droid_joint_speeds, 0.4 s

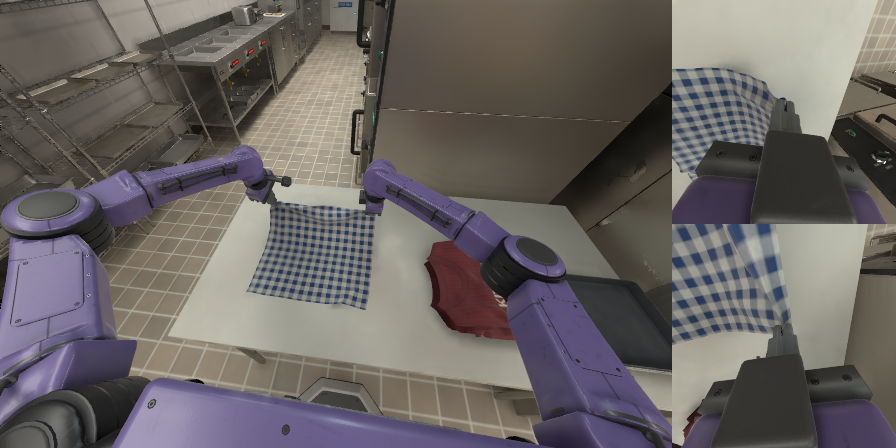R joints 81 11 94 61 -88 -90 -12, 663 -36 134, 33 0 -94, 94 1 33, 2. L joints 104 48 63 81 -70 -69 134, 647 307 156, 33 0 -94, 93 -16 32, 2. Torso joints 830. Base. Head 8 50. Camera 127 11 691, 64 9 -77, 14 -99 0

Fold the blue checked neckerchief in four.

[0.01, -0.02, -0.03, -0.03, -0.07, 0.07, -0.01, 0.95, -0.02, 0.00, 0.01, 0.00, -0.08, 0.06, 0.01, 1.00, 0.000, 0.000, 0.000, 0.000, 0.00, 0.00]
